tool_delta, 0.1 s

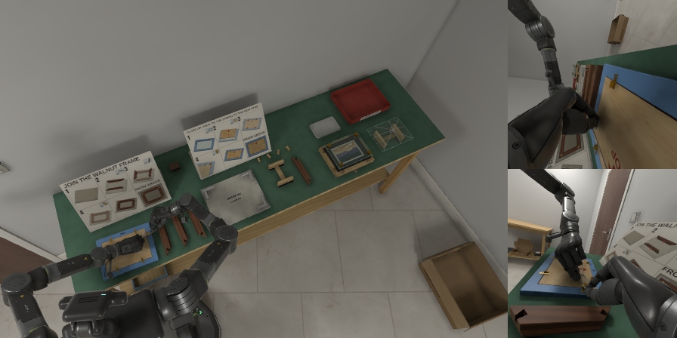R -456 1656 532, -43 77 -47, -88 -48 2, 0, tips 14 42 125, 17 51 126, 6 45 63, -10 43 56, -22 42 51. L -517 1679 480, 14 76 64, -98 18 -1, 0, tips 13 -42 125, 19 -50 125, 6 -45 63, -10 -43 56, -22 -42 51. Base. Camera 1709, 1 89 46, 100 -1 0

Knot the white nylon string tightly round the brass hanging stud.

R499499500501505500500t502512496i501488495m500500501r500500500l500500500 L501500500498484503500t503486495i500513495m500500501r500500500l500500500
